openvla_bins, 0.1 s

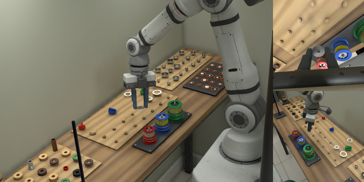R 14 52 1686, 3 95 30, 97 -11 24, 31. Camera 994, -7 -86 -50

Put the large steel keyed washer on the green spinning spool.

148 121 132 132 106 119 65
